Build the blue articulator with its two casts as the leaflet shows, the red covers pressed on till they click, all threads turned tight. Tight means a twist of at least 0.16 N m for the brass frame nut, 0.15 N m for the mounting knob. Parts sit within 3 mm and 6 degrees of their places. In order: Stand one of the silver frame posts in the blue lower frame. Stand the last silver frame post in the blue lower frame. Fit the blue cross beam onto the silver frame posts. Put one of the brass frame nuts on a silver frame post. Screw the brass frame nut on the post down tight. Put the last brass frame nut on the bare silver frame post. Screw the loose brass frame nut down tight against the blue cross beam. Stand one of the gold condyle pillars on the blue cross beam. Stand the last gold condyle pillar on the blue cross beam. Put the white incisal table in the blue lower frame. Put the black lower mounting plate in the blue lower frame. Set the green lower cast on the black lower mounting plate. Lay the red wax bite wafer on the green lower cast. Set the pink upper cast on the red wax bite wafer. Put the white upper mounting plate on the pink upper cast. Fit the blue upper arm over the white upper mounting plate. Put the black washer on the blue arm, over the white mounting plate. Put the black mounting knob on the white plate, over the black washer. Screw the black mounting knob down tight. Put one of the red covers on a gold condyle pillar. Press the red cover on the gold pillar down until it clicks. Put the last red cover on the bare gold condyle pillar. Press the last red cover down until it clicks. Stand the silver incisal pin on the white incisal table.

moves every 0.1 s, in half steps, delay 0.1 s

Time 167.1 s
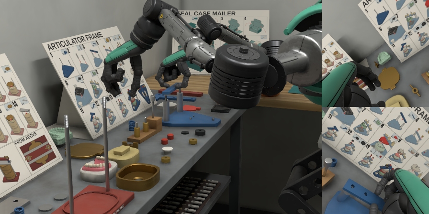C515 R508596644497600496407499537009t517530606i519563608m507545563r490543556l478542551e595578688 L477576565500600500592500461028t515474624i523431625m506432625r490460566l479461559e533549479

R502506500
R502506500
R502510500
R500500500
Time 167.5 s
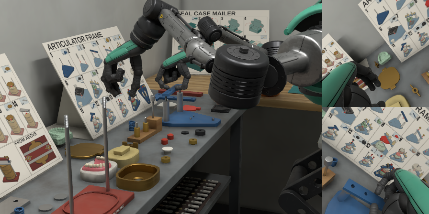C515 R508596644497600496407498537009t517531606i519563608m507545563r490543556l478542551e595578688 L477576565500600500592500461028t515474624i523431625m506432625r490460566l479461559e533549479

R500498500t500505497
hold
hold
hold
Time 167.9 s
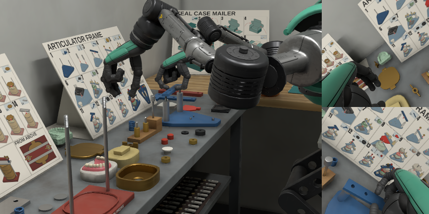C515 R508596644497600496407499537009t517531606i519563608m507545563r490543556l478542551e595578688 L477576565500600500592500461028t515474624i523431625m506432625r490460566l479461559e533549479

hold
R502500500500500502500
R502498500501504506500
R504498498501508508500
R504498498501510510500
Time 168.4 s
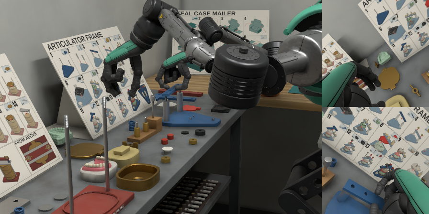C515 R508596644493600497408495539009t517531606i519563608m507545563r490543556l478542551e596579688 L477576565500600500592500461028t515474624i523431625m506432625r490460566l479461559e533549479

R502500498501510510500
R502502498
R500504500
R500504500
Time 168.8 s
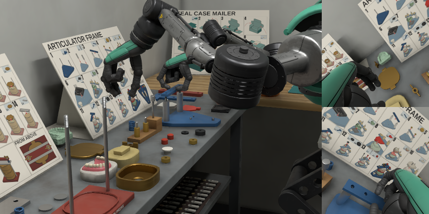C515 R509597644489599497410491543009t517531606i519563608m507545563r490543556l478542551e597580688 L477576565500600500592500461028t515474624i523431625m506432625r490460566l479461559e533549479

R500506500
R500508500
R500508500
R500506500
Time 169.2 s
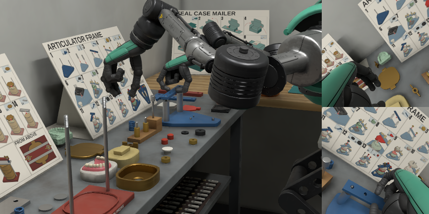C515 R508598644489599497410491543009t517531606i519563608m507545563r490543556l478542551e597580688 L477576565500600500592500461028t515474624i523431625m506432625r490460566l479461559e533549479

R500504500
R500502500
R502502498
hold
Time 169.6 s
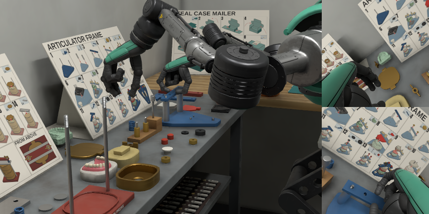C515 R508599644489599497410491543009t517531606i519563608m507545563r490543556l478542551e598581688 L477576565500600500592500461028t515474624i523431625m506432625r490460566l479461559e533549479

R504500500
R502500502
R500500504
R498500502
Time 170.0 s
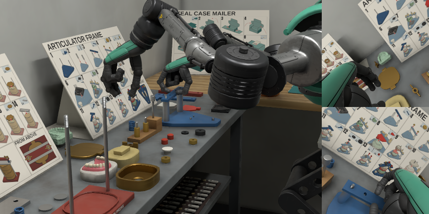C515 R509599644489599497410491543009t518531606i519563608m507545563r490543556l478542551e598581688 L477576565500600500592500461028t515474624i523431625m506432625r490460566l479461559e533549479

R498500502
R500502500
R502506500
R502508500
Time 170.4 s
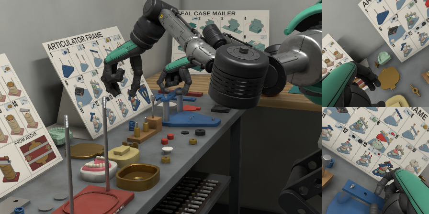C515 R508600644489599497410491543009t518531606i519563608m507545563r490543556l478542551e598581687 L477576565500600500592500461028t515474624i523431625m506432625r490460566l479461559e533549479

hold
R500504500
hold
hold
Rt500503499i500493497
